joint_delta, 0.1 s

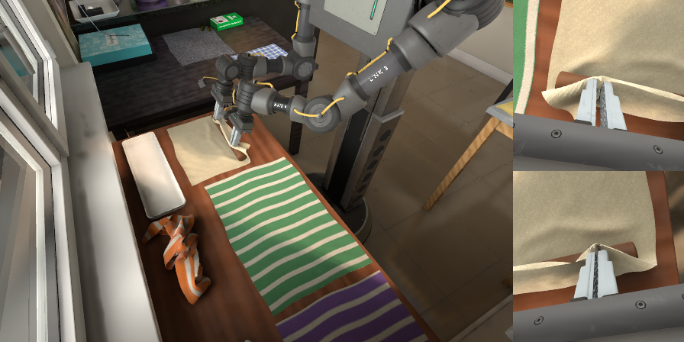R joints -3 -2 11 109 -13 -87 6, 452 -298 862, 32 -2 -95, -7 -100 0, 2. L joints 37 -14 -64 63 -55 -76 114, 463 -124 863, 32 -2 -95, -7 -100 -1, 7. Torso joints 900. Camera 783 602 1606, -32 -57 -76, -86 51 -1

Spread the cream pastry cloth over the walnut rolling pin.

R508503497488501492502498 L504498504485503513492501
